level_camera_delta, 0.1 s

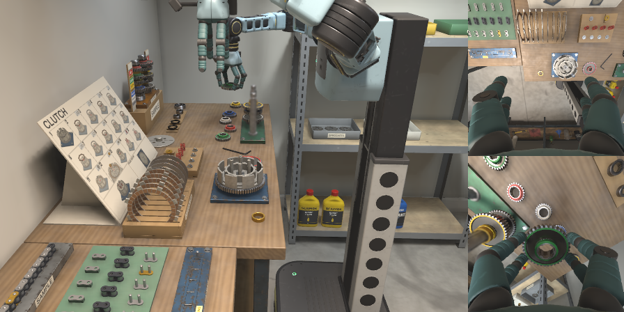R -15 410 1569, -1 100 0, -74 -1 68, 59, tips 20 -37 130, 19 38 131, -19 38 131, -19 -37 131. L -43 174 881, 0 100 0, 6 0 100, 112, tips 19 66 131, 19 -66 131, -19 -66 131, -19 66 131. Base. Camera 561, 0 42 91, 100 0 0

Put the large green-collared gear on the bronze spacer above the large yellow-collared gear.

R547456452500515499485t499534489i501446475m501447476r501552476 L500500500500500500500 B500500500
